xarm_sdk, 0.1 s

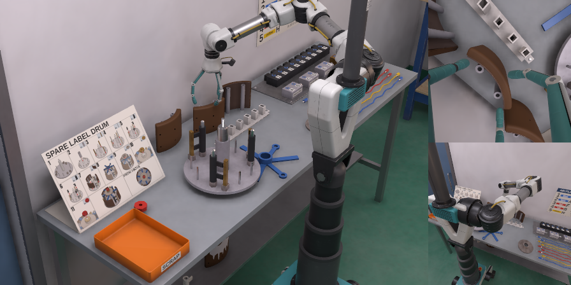R 631 -115 152, -1 0 -100, -27 96 0, 94, tips 0 -68 200, 21 12 199, -59 34 200. Base. Camera -795 1623 1463, 52 -64 -56, -77 -63 1
arm.set_servo_cartesian([630.9, -115.1, 151.8, 179.8, -0.3, -164.2])
arm.set_gripper_position(458)
arm.move_thumb(0.0, -68.3, 199.7)
arm.move_index(20.7, 12.2, 199.3)
arm.move_middle(-58.9, 34.3, 199.6)
base.move(0.0, 0.0, 0.0)

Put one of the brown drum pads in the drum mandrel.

arm.set_servo_cartesian([628.6, -115.1, 137.5, 179.8, -0.3, -164.2])
arm.set_gripper_position(418)
arm.move_thumb(0.0, -65.1, 199.7)
arm.move_index(17.5, 10.6, 199.3)
arm.move_middle(-54.9, 31.4, 199.7)
base.move(-0.1, 0.1, 0.0)
